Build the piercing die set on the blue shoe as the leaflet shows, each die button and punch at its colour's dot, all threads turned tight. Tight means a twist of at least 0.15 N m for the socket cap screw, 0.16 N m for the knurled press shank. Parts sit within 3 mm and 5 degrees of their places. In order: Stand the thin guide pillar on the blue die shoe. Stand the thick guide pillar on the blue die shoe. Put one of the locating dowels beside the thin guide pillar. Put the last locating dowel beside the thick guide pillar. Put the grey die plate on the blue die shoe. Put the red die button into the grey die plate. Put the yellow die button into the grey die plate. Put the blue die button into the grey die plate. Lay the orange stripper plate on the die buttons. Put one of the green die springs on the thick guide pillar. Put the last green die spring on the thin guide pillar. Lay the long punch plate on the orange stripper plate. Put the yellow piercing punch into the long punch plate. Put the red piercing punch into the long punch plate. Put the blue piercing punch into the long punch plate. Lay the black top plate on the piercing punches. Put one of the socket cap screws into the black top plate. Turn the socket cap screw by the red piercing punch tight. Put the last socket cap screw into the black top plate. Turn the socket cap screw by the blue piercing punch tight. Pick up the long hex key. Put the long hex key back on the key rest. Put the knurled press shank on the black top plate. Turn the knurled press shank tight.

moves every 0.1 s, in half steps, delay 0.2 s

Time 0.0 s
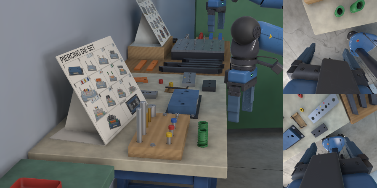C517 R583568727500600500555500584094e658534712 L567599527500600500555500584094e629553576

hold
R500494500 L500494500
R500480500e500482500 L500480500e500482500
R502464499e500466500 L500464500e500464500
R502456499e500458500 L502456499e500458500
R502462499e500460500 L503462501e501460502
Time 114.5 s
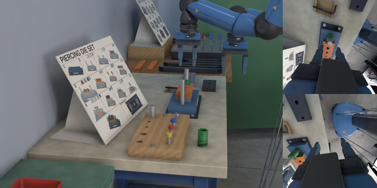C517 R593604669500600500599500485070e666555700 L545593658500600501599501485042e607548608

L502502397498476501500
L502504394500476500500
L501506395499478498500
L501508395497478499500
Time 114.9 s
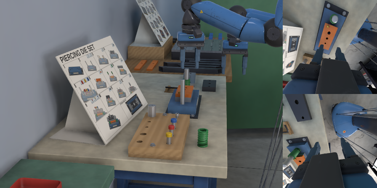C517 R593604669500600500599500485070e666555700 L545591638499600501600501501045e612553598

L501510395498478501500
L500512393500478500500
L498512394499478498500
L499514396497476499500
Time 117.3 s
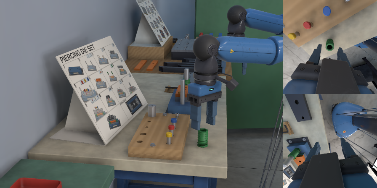C517 R593604669500600500599500485070e666555700 L545615546500600500577500563054e620556575

L500534500
L500530500
L500516500
L500504500
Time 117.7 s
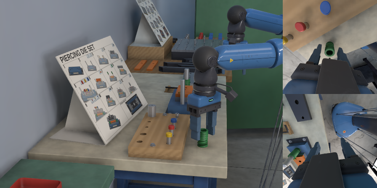C517 R593604669500600500599500485070e666555700 L545623546500600500577500563054e619556575

hold
L503500501500500500460
L503500501500500500460
L500498500500500500460
hold
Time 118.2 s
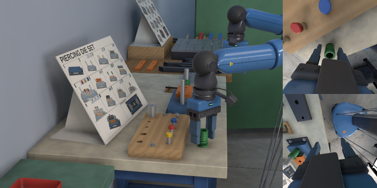C517 R593604669500600500599500485070e666555700 L545625546500600500577500563054e619556575

L500500500500500500460
hold
hold
hold
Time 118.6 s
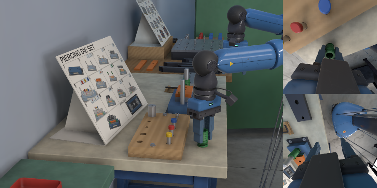C517 R593604669500600500599500485070e666555700 L545625546500600500577500563031e619556575

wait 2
L500476504500502500500
L499452510500504500500
L496442525500508500500
L496440544500514500500
L494442564500522500500
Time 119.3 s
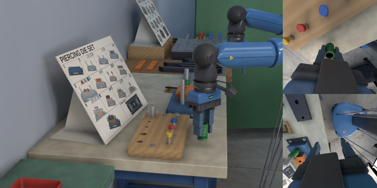C517 R593604669500600500599500485070e666555700 L545618548500600500579500562031e620556575

L490448578500526500500
L491454587500528500500
L491458591502530499500
L490462592502532499500
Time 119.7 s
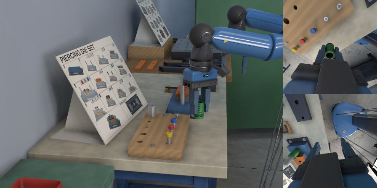C517 R593604669500600500599500485070e666555700 L543606563499600499588501547031e622556579

L490462592502532499500
L491464594502532499500
L490466597500532500500
L490468597500532500500
